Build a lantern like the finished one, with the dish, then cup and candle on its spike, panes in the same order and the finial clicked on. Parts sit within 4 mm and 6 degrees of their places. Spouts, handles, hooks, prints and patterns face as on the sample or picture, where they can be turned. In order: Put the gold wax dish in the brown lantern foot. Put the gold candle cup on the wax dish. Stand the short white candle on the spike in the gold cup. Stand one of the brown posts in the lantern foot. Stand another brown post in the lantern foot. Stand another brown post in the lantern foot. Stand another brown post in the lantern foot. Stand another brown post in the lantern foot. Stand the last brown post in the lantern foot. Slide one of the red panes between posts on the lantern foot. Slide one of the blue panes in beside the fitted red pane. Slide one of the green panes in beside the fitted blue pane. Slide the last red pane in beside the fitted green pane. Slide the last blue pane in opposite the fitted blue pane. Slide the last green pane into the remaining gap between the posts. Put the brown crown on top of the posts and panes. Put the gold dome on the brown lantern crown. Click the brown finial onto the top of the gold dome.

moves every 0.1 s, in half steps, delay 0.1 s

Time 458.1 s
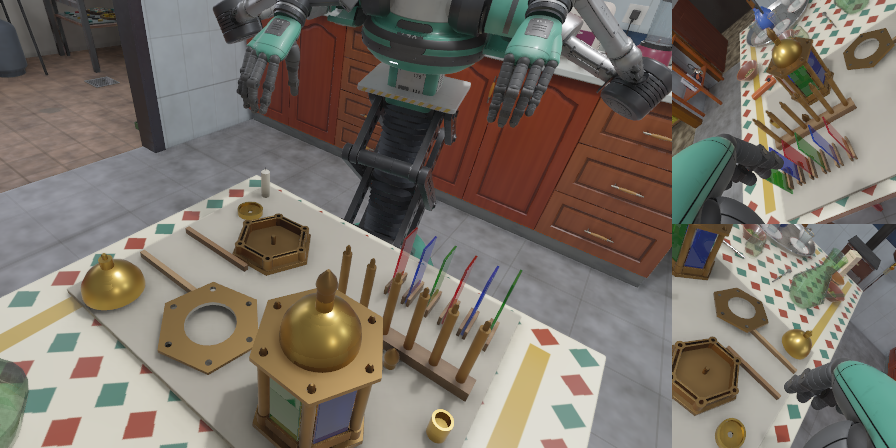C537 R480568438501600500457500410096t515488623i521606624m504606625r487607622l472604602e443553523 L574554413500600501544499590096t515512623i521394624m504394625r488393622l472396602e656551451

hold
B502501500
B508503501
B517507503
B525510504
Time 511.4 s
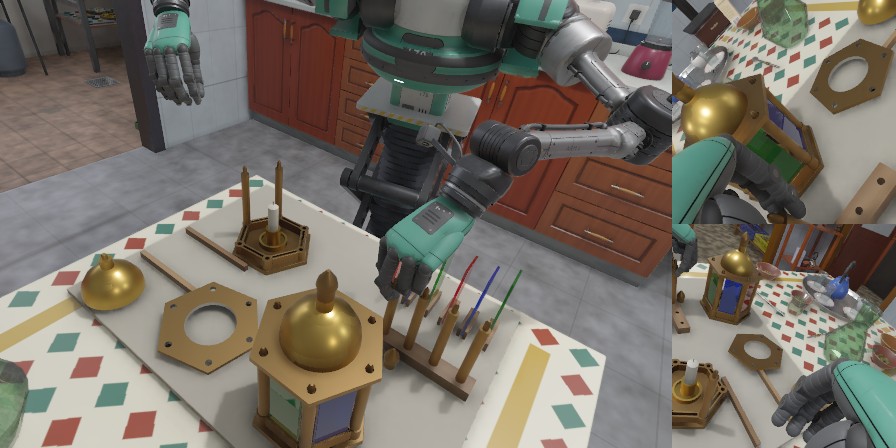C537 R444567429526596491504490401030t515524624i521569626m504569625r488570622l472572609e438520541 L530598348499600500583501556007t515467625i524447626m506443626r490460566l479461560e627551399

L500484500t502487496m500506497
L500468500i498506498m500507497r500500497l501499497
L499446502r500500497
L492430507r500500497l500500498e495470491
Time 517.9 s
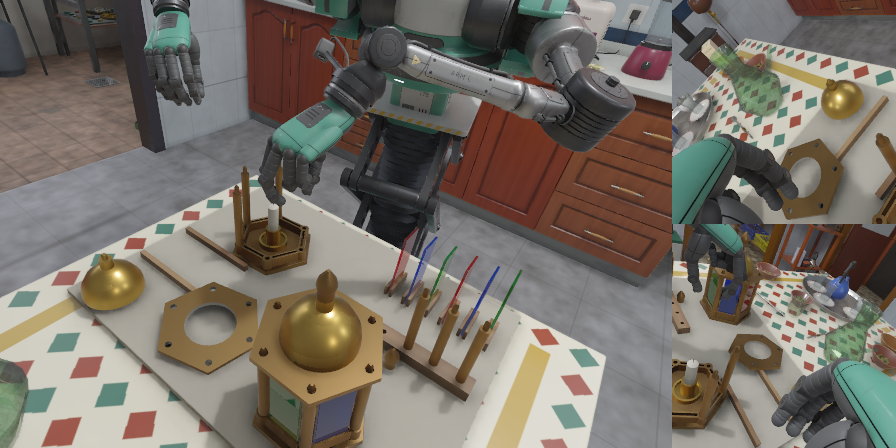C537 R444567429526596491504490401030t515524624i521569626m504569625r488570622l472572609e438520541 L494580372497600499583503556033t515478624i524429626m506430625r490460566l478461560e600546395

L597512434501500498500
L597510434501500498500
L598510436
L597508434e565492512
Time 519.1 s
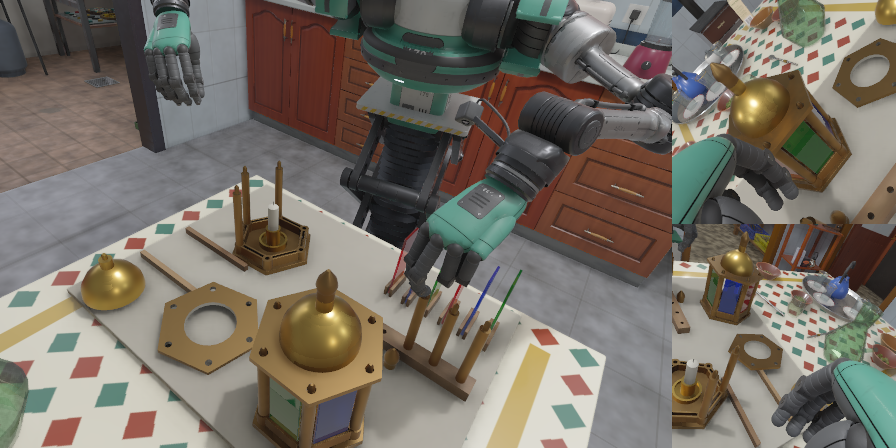C537 R444567429526596491504490401030t515524624i521569626m504569625r488570622l472572609e438520541 L539587341500600500583500556033t515478624i524429626m506430625r490460566l478461560e631546400

hold
hold
hold
L497498500
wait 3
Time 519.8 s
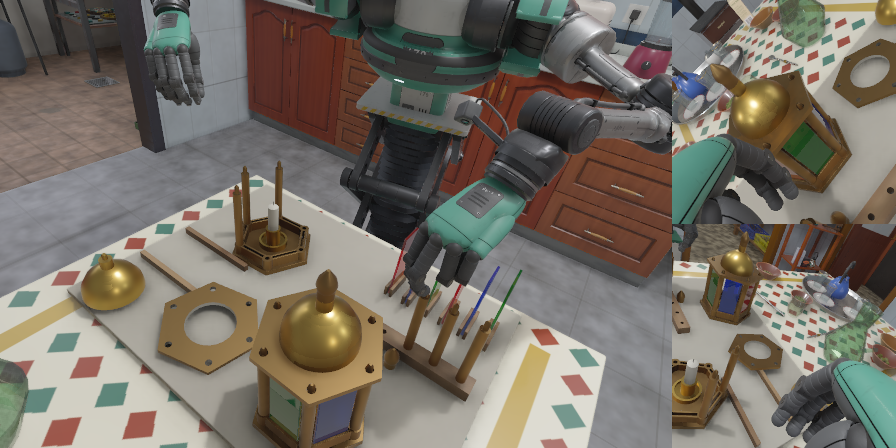C537 R444567429526596491504490401030t515524624i521569626m504569625r488570622l472572609e438520541 L539586341500600500583500556033t515478624i524429626m506430625r490460566l478461560e631546399

L499508502t500495500i500506500m500505500
L499522502
L499540502t500495500i500507500m500505500
L498548499t500496500i500507500m500505500
L500544500t500496500i500507500m500505500
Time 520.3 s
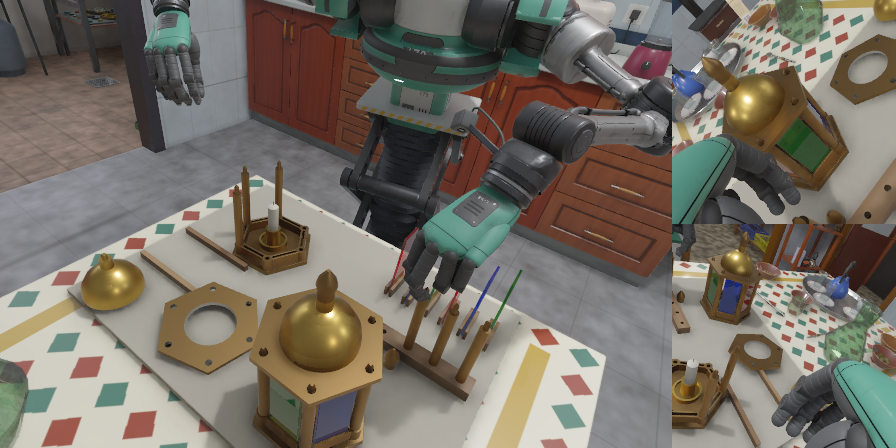C537 R444567429526596491504490401030t515524624i521569626m504569625r488570622l472572609e438520541 L539591341500600500583500556023t515473624i524435626m506435625r490460566l478461560e631547400

L500532500499500502500t500496500i500507500m500505500
Lt500496500i500507500m501505500
L500506500t500496500i500507499m501505500
Lt499495500i500506499m500506500
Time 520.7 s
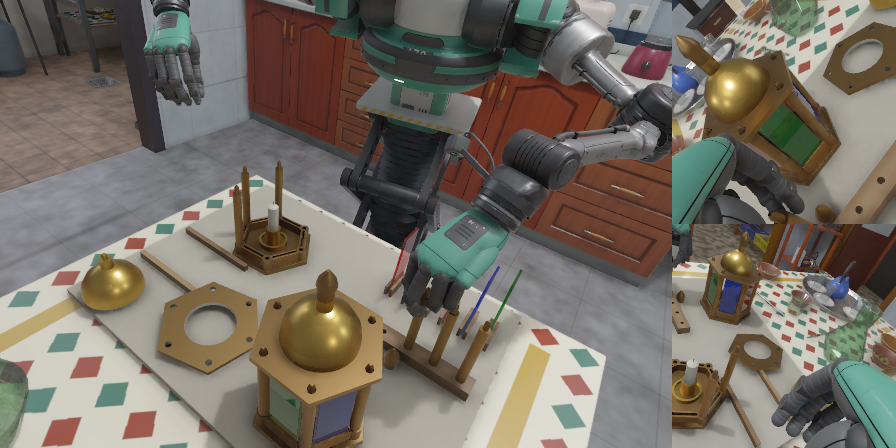C537 R444567429526596491504490401030t515524624i521569626m504569625r488570622l472572609e438520541 L539598341500600500583500556011t516468624i524444626m506441626r490460566l478461560e631550401

Lt500499499i499502499m500501499
Lt500494498i499503499m499502498r500500499l500500499
Lt501489496i498504498m499504497r500500497l501500497
L500496500t501486496i498506498m500506497
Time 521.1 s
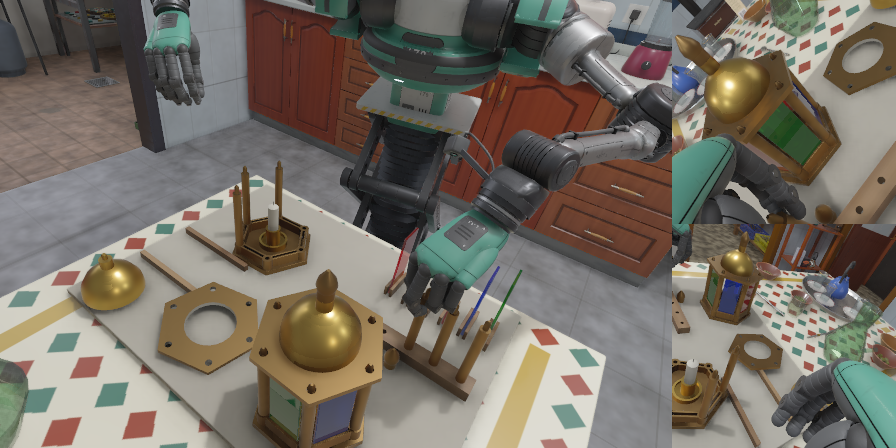C537 R444567429526596491504490401030t515524624i521569626m504569625r488570622l472572609e438520541 L539598341500600500583500556006t515467624i524448625m506443625r490460565l478461559e631550401

L502484501r500500497l501499497
L502468501r500500497l501499497
L499448504t501489496m499507497r500500497
L494436511r500500497l500500498e501474493
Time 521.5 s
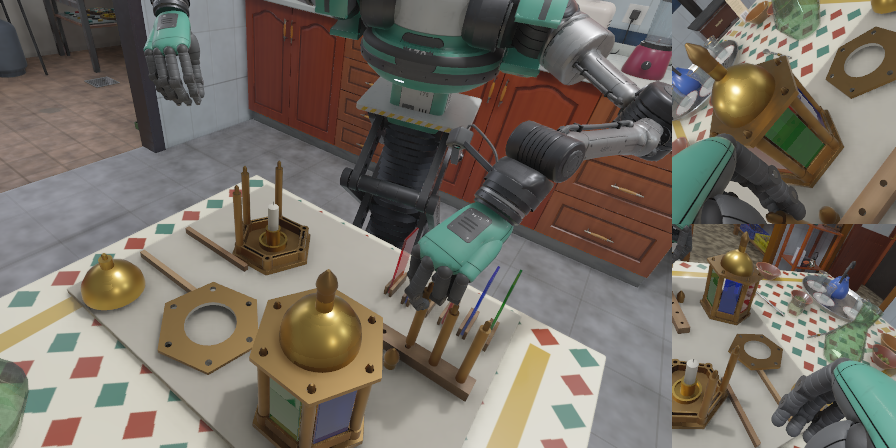C537 R444567429526596491504490401030t515524624i521569626m504569625r488570622l472572609e438520541 L539594341500600500583501556005t515465624i523448626m507443625r490460561l479460555e631549400

L476446532e498476493
L460466555r500499497l500500498
L444484578
L437492590
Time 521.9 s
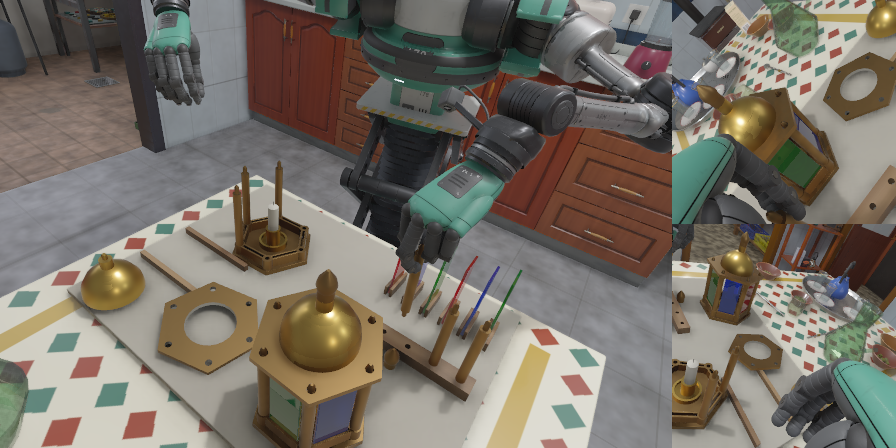C537 R444567429526596491504490401030t515524624i521569626m504569625r488570622l472572609e438520541 L531584352499600499583501556005t515465624i523448626m506443625r490459558l479460552e630545399

L433496598501500498500r499499499l500499499
L433496598
L432496597
L432498597r500499499l500499499e449504490
